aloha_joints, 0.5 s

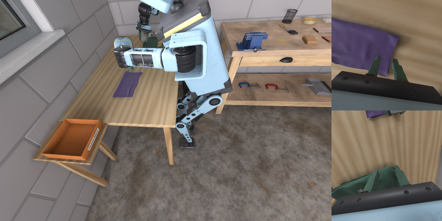R joints 147 72 -115 135 -93 80 -28, 408 -306 991, 26 0 -97, 97 0 26, 44. L joints 110 -11 -100 64 -95 82 76, 495 -109 844, 5 7 -100, 0 -100 -7, 34. Torso joints 415. Base. Camera 49 820 1481, 14 -62 -77, -99 -12 -8
[1.914, -0.185, -1.747, 1.122, -1.662, 1.437, 1.326, 0.31, 2.562, 1.253, -2.007, 2.354, -1.627, 1.389, -0.487, 0.40, 0.415, 0.000, 0.000, 0.000]

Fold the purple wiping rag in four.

[1.902, -0.190, -1.754, 1.118, -1.671, 1.425, 1.330, 0.31, 2.562, 1.254, -2.007, 2.354, -1.628, 1.388, -0.488, 0.40, 0.415, 0.000, 0.000, 0.000]
